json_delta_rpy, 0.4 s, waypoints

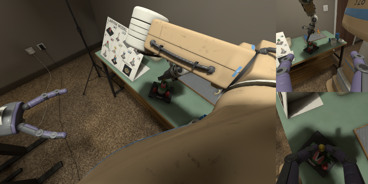R 362 -405 134, 45 -11 -88, -25 -97 -1, 11, tips 0 -15 145, 0 13 146. L 315 91 341, -24 -93 -28, -96 26 -4, 126, tips 0 75 146, 0 -74 147. Base. Camera 76 -36 666, 45 -29 -84, -53 -85 0

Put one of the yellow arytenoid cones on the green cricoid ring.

{"right": {"position": {"x": 0.6, "y": 0.1, "z": -9.4}, "grip": 0.00, "thumb": {"thumb_x": 0.0, "thumb_y": 11.7, "thumb_z": -4.6}, "index": {"index_x": 0.0, "index_y": -17.4, "index_z": -7.6}}, "left": {"position": {"x": 0.1, "y": 0.0, "z": 0.0}}, "base": {"forward": 0.2, "left": 0.0, "turn_left": 0.0}}
